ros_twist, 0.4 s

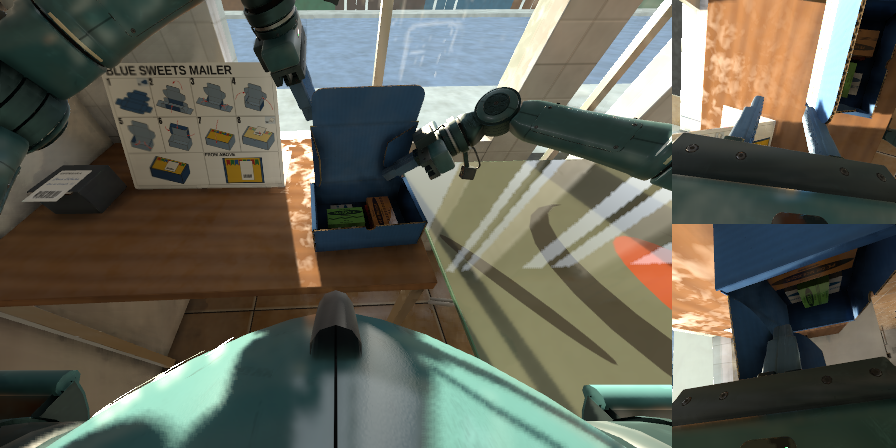R 518 -118 116, 8 75 -65, -100 7 -4, 0. L 558 49 248, 26 -27 -93, -96 -4 -26, 49. Base. Head 0 49. Camera 107 0 414, 66 0 -75, 0 -100 0

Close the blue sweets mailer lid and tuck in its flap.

right_twist: {linear: {x: 0.002, y: -0.029, z: 0.002}, angular: {x: 0.00, y: 0.00, z: 0.00}}
right_gripper: {position: 0.000}
left_twist: {linear: {x: -0.003, y: 0.029, z: 0.000}, angular: {x: 0.02, y: 0.00, z: 0.00}}
left_gripper: {position: 0.050}
cmd_vel: {linear: {x: 0.000, y: 0.000}, angular: {z: 0.000}}
head: {pan: 0.00, tilt: 0.00}
